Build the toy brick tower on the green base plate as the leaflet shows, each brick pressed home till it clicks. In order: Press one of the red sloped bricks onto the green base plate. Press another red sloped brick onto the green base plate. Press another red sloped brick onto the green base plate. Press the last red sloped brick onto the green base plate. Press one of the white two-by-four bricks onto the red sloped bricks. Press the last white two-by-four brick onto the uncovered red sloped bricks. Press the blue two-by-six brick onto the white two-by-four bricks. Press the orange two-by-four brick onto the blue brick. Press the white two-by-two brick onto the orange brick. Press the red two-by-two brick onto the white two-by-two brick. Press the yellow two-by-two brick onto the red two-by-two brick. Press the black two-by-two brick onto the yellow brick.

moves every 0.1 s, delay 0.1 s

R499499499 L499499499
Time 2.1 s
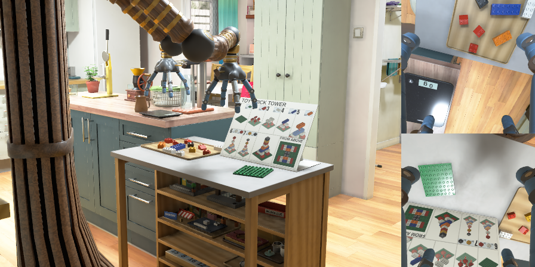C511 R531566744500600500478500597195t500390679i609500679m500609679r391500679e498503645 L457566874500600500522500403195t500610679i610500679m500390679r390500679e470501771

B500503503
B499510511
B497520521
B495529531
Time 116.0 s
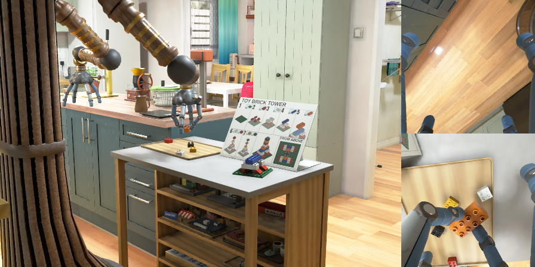C511 R491598795500600501402500521025t500478678i615500677m500523678r384500677e483525692 L330586937500600500564500423195t500610679i610500679m500390679r390500679e388521852

R543499450499505500500
R543499450499505500500
R543499451499505500500
R543499451499505500500
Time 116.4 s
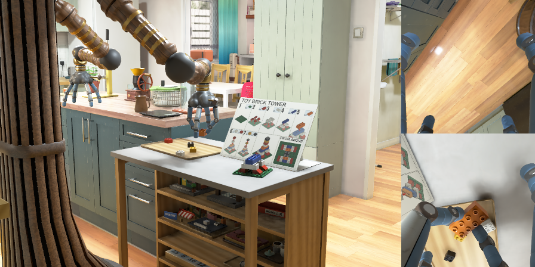C511 R511598773500600501404500528025t500478678i615500677m500523678r384500677e482522674 L330585937500600500564500423195t500610679i610500679m500390679r390500679e388521852

R542499451499505500500
R542500451500505500500
R543499451500505500500
R543499451499505499500
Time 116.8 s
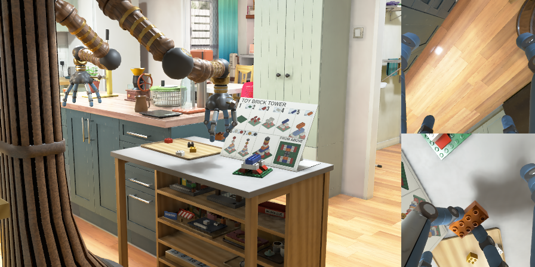C511 R527598754499600501406499535025t500478678i615500677m500523678r384500677e480517661 L330585937500600500564500423195t500610679i610500679m500390679r390500679e388521852

R542499451499505499500
R542500452500505499500
R540502454500505500500e504488488
R537506457499505500500e505489493
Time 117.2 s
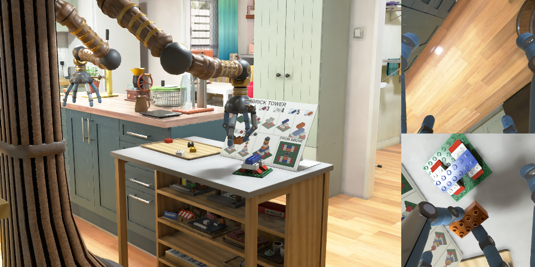C511 R548600731499600500409499542025t500478678i615500677m500523678r384500677e480512653 L330585937500600500564500423195t500610679i610500679m500390679r390500679e388521852

R528509467499504499500e503494498
R515510481500503499500
R505509493
R500504498
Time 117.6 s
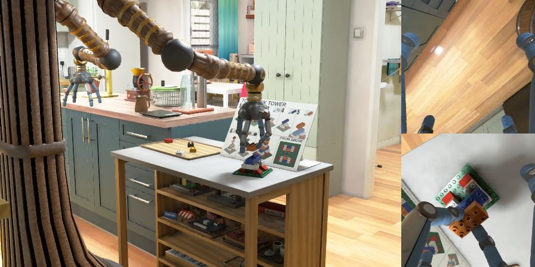C511 R554604723499600500411499546025t500478678i615500677m500523678r384500677e481511652 L330585937500600500564500423195t500610679i610500679m500390679r390500679e388521852

hold
hold
hold
hold
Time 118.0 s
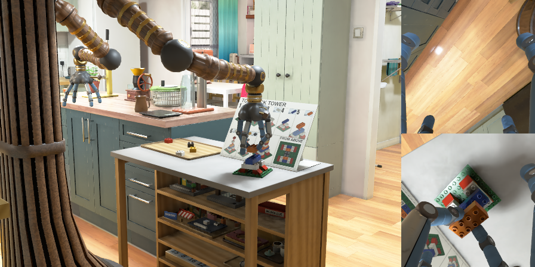C511 R554604723500600500411500546025t500478678i615500677m500523678r384500677e480511652 L330585937500600500564500423195t500610679i610500679m500390679r390500679e388521852

R498499502
hold
R498498501
hold
hold
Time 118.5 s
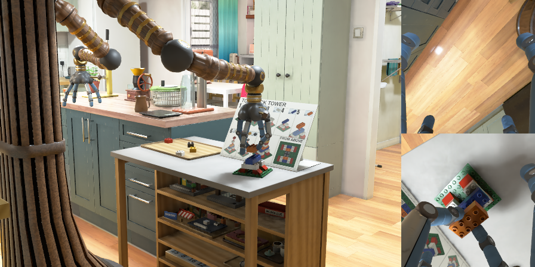C511 R554604724500600500411500546025t500478678i615500677m500523678r384500677e480511652 L330585937500600500564500423195t500610679i610500679m500390679r390500679e388521852

R499503499
R500508499
R500510500
R499510500
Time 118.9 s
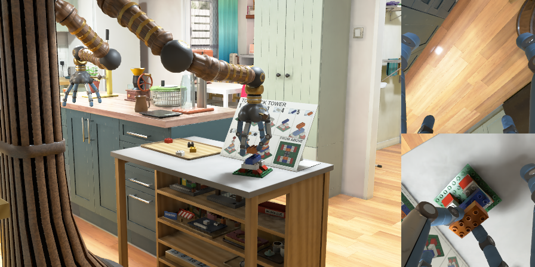C511 R555607724500600500411500545025t500478678i615500677m500523678r384500677e480512653 L330585937500600500564500423195t500610679i610500679m500390679r390500679e388521852

R498508500
R498505501
R499504500
R499505500
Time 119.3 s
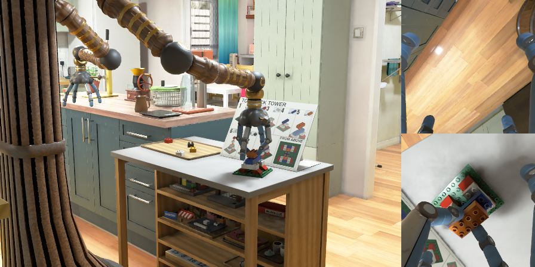C511 R554610724500600500411500545025t500478678i615500677m500523678r384500677e480514655 L330585937500600500564500423195t500610679i610500679m500390679r390500679e388521852

R499507500
R499511499
R499514499
R499516500
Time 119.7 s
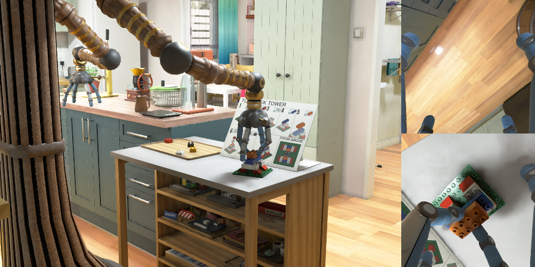C511 R554611724500600500411500546025t500479677i615500677m500523677r384500677e480514655 L329586937500600500564500423195t500610679i610500679m500390679r390500679e388521852

R499514500
hold
hold
R498505499t500509495m500485493
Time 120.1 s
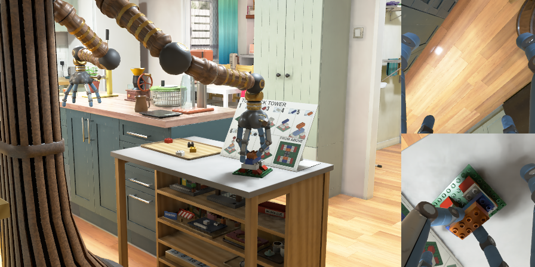C511 R555612724500600500411500546024t500479677i615500677m500523677r384500677e480514656 L329586937500600500564500423195t500610679i610500679m500390679r390500679e388521852

R498497499t500499500m500499500
R499496499m500501500
Rt500499500m500501500
hold
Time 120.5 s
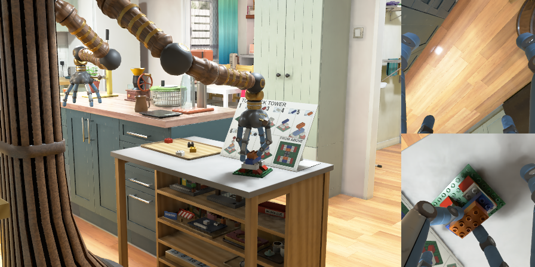C511 R555611724500600500411500546029t500477678i615500677m500525678r384500677e480514655 L330585937500600500564500423195t500610679i610500679m500390679r390500679e388521852

R497497500t500499499i502500499m500500499r498500499
R498496500i504500498r496500498
R499494500
R499489500
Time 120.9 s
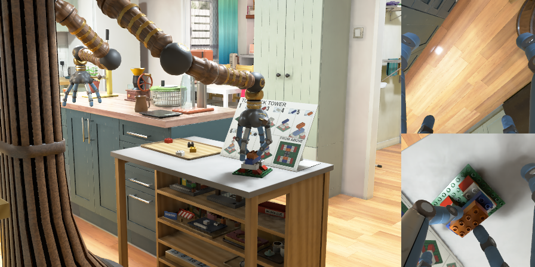C511 R554609724500600500411500546031t500476677i618500675m500526677r381500675e480514654 L330585937500600500564500423195t500610679i610500679m500390679r390500679e388521852

R497484501t500499500i505500498r496500498
R489477509t500498501i515500492m500501501r487500493e504493495
R478473519t500497502i517500491m500502502r484500490
R465479529500499500500i515500490r484500490
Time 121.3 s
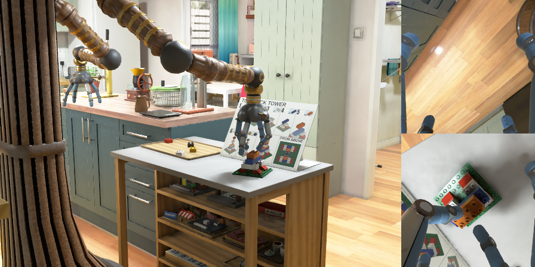C511 R551602726500600500411500546032t500474677i627500671m500526677r374500672e480512651 L330585937500600500564500423195t500610679i610500679m500390679r390500679e388521852

R457488537t500498501i513500491r487500491
R453496541i510500492m500501500r490500493
R453499541500499501500i508500494r493500494
R454499541r496500496
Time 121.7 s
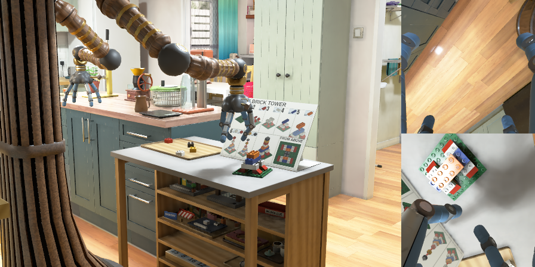C511 R531597745501600500410500545036t500472679i644500659m500528679r357500660e477517655 L330585937500600500564500423195t500610679i610500679m500390679r390500679e388521852

R453500540500499501500i502500498
R453500540500499500500
R453500540500498500500r499500499
R453499540i504500497
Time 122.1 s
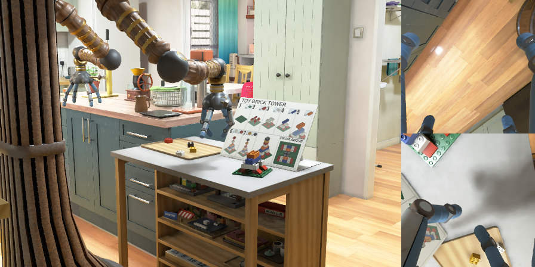C511 R513598761501600500410501544037t500472679i643500660m500528679r355500658e476523664 L330585937500600500564500423195t500610679i610500679m500390679r390500679e388521852

R454499540i503500497
R454501540500499501500i503500497
R454504539
R455511538
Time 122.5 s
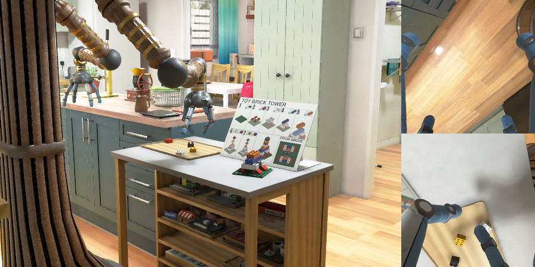C511 R493598779500600500409500542037t500472679i645500658m500528679r354500657e475529678 L330585937500600500564500423195t500610679i610500679m500390679r390500679e388521852

R459520536501499500500
R468531527501498500500
R478537517
R489531508
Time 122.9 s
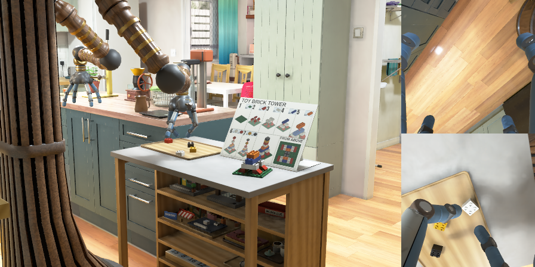C511 R476611793500600499409500540037t500472679i646500658m500528679r354500657e471535689 L330586938500600500564500423195t500610679i610500679m500390679r390500679e388521852

R497521501
R500510498
hold
hold
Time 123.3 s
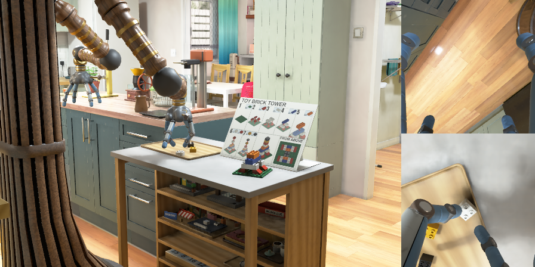C511 R476617794500600500409500540037t500472679i646500658m500528679r354500657e469537690 L330585937500600500564500423195t500610679i610500679m500390679r390500679e388521852

hold
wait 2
R500500498
hold
hold
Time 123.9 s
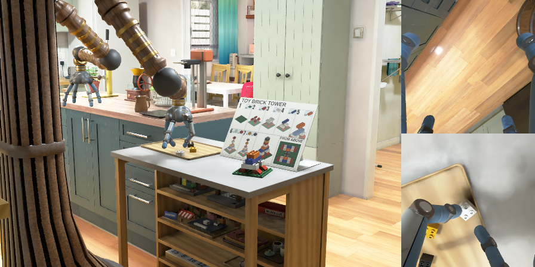C511 R476617794500600500409500540037t500472679i646500658m500528679r354500657e469537690 L330586938500600500564500423195t500610679i610500679m500390679r390500679e388521852

R500499499
hold
R500502500
R501507501500502500500
R501512501500503500500
R500516500
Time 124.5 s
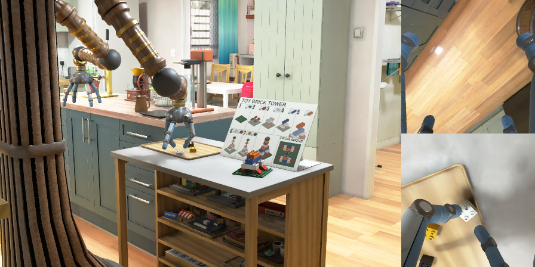C511 R476619794500600500409500542037t500472679i646500658m500528679r354500657e469537691 L330586938500600500564500423195t500610679i610500679m500390679r390500679e388521852

R500515500
R500511499
R500506499
hold
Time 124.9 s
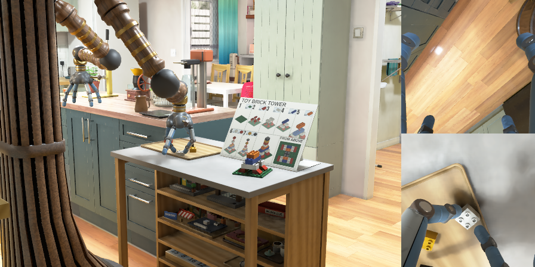C511 R476625795500600500410500543037t500472679i646500658m500528679r354500657e467538692 L330586938500600500564500423195t500610679i610500679m500390679r390500679e388521852

hold
hold
Rt500504500m500495500
hold
Rt500504500
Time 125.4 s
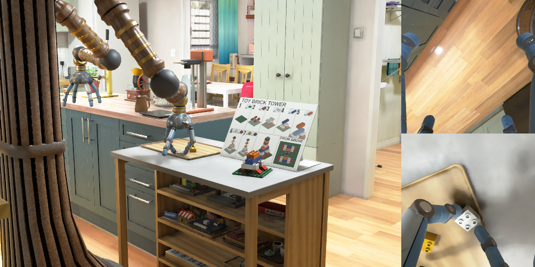C511 R476625795500600500410500543031t500475679i646500658m500525679r354500657e467538692 L330586938500600500564500423195t500610679i610500679m500390679r390500679e388521852

Rt500504500m500495500
Rt500503499m500495498r500500501
Rt500510495i494500505m500484492r503500503
Rt500516490i492500506m500476485r508500506
Ri492500506r508500506
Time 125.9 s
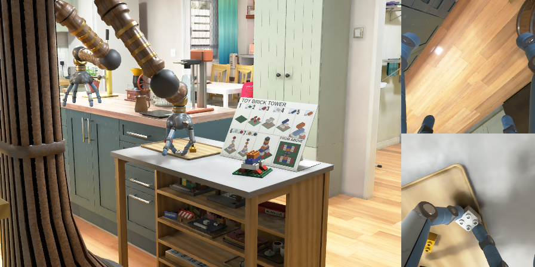C511 R476625795500600500410500543026t500477678i641500661m500523678r357500660e467538692 L330586938500600500564500423195t500610679i610500679m500390679r390500679e388521852

Rt500516492i492500506m500477487r508500506
Rt500517491i492500506m500475486r508500506
Rt500518490i492500505m500474485r508500505
Ri492500505r508500505
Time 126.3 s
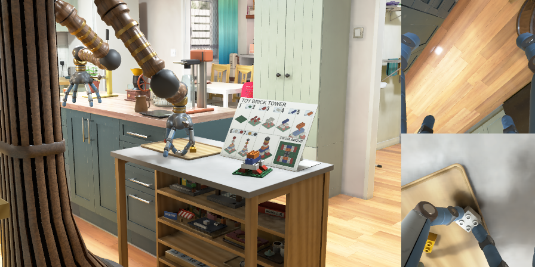C511 R476625795500600500410500543025t500477678i633500667m500522678r366500667e467538692 L330586938500600500564500423195t500610679i610500679m500390679r390500679e388521852

R499495499i492500505r508500505
R499488499t500517490i492500505r508500504
R501475497i491500505m500475485r508500504
R503459496i491500504r507500504
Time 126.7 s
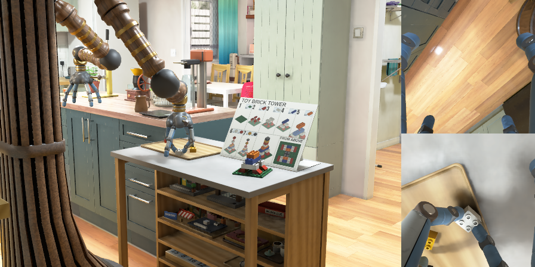C511 R476622795500600500410500543025t500477678i624500673m500522678r376500672e468537691 L330586938500600500564500423195t500610679i610500679m500390679r390500679e388521852

R510450490
R518448482i496500502m499474485r504500503
R529455473r504500502
R538467465
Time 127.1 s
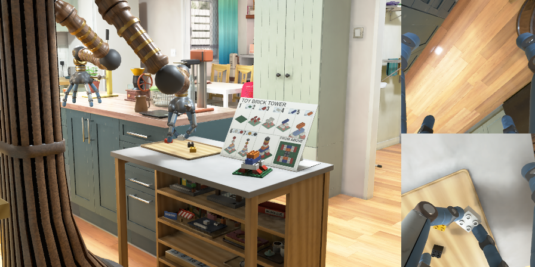C511 R484598788500600500410500543025t500477678i616500677m500522678r382500676e475531683 L330586938500600500564500423195t500610679i610500679m500390679r390500679e388521852

R544481459
R546491457499501500500
R547497456
R547499457500501500500
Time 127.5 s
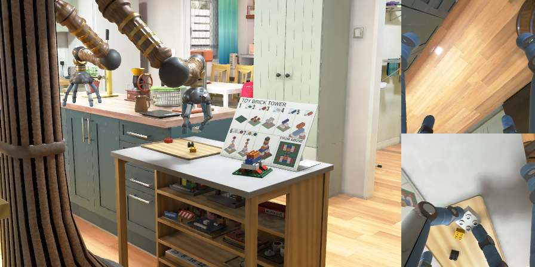C511 R501593772500600500410500543025t500477678i616500677m500522678r384500677e478524668 L330585937500600500564500423195t500610679i610500679m500390679r390500679e388521852

R546500457
R546499457
R546499457
R547499457500501500500
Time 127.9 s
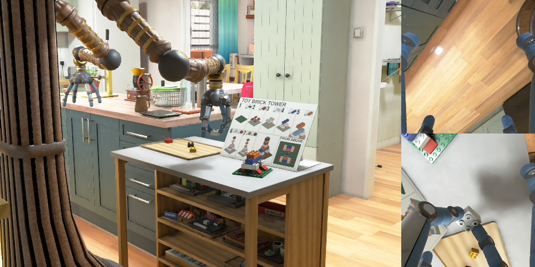C511 R525593751500600500410500544025t500477678i616500677m500522678r384500677e478518657 L330585937500600500564500423195t500610679i610500679m500390679r390500679e388521852

R546500457
R546500457
R544502459
R540505462500501499500
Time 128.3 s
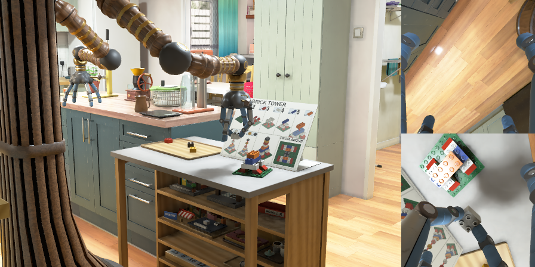C511 R543594734499600500411499545025t500477678i616500677m500522678r384500677e480512651 L330585937500600500564500423195t500610679i610500679m500390679r390500679e388521852

R530508471
R517510484
R506509495
R499504499
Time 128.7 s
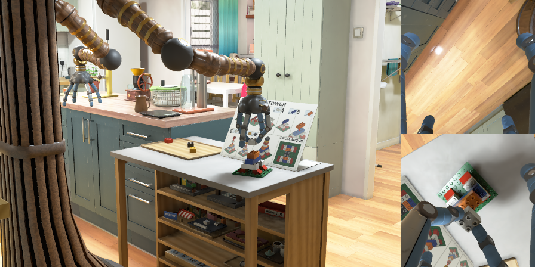C511 R555598724499600501411499545025t500477678i616500677m500522678r384500677e481511651 L330585937500600500564500423195t500610679i610500679m500390679r390500679e388521852

R498500500
hold
Rm501474485
hold
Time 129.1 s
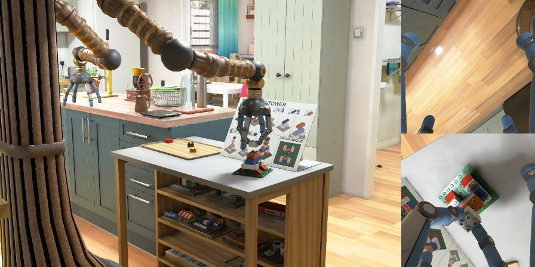C511 R555599723500600500411500545025t500477678i616500677m500522678r384500677e481511651 L330585937500600500564500423195t500610679i610500679m500390679r390500679e388521852

hold
R498499501
R497498501
hold
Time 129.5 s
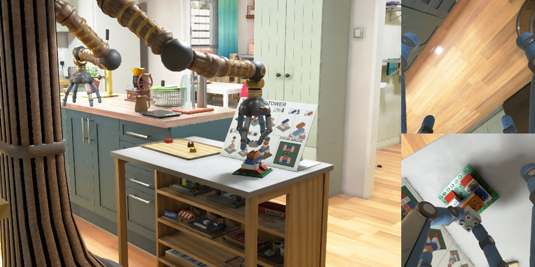C511 R554599724500600500411500545025t500477678i616500677m501522678r384500677e480511651 L330585937500600500564500423195t500610679i610500679m500390679r390500679e388521852

hold
R499499500
R499500500
R499503500500501500500
R499507501
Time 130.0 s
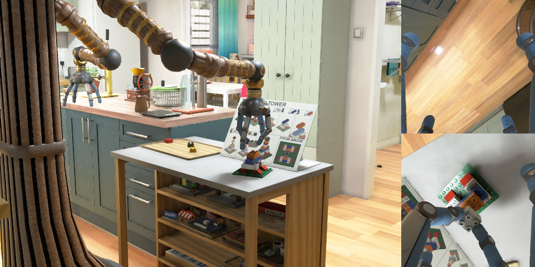C511 R554600724500600500411500546025t500477678i616500677m501522678r384500677e480511651 L330585937500600500564500423195t500610679i610500679m500390679r390500679e388521852

R499510501
R499510500
R498507499
R498505499
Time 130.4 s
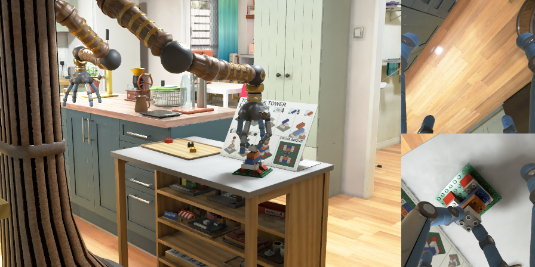C511 R554604724500600500411499546025t500477678i616500677m501522678r384500677e480513653 L330585937500600500564500423195t500610679i610500679m500390679r390500679e388521852

R499504500
R499505500
R499506500
R499508500t500517491m499474485
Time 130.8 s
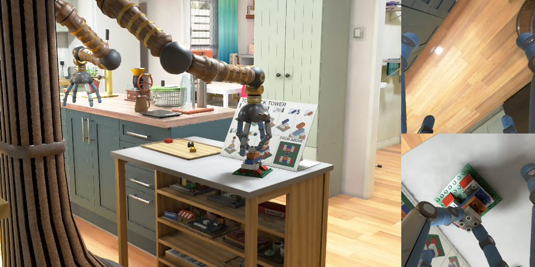C511 R554605724500600500411500546025t500478678i616500677m501522678r384500677e480513653 L330585937500600500564500423195t500610679i610500679m500390679r390500679e388521852

R499510500
R499510500
hold
hold
